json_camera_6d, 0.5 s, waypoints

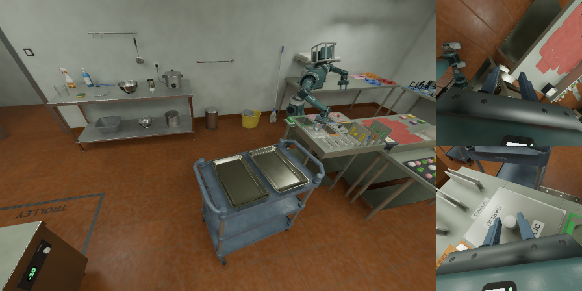R 960 -164 1681, -50 86 -5, -78 -43 45, 35. L 1528 -670 2113, 21 90 38, 61 18 -77, 42. Base. Camera 1882, 3 -76 -64
{"right": {"position": [0.960, -0.164, 1.681], "rotation": [-0.370, -0.269, -0.889, -0.781, -0.428, 0.454], "gripper": 0.035}, "left": {"position": [1.528, -0.670, 2.113], "rotation": [0.760, -0.400, 0.513, 0.614, 0.183, -0.767], "gripper": 0.042}, "base": [0.000, 0.000, 0.000]}

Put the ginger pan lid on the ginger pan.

{"right": {"position": [0.966, -0.178, 1.678], "rotation": [-0.370, -0.265, -0.890, -0.783, -0.427, 0.452], "gripper": 0.047}, "left": {"position": [1.528, -0.670, 2.113], "rotation": [0.760, -0.400, 0.513, 0.614, 0.183, -0.768], "gripper": 0.042}, "base": [0.000, 0.000, 0.000]}
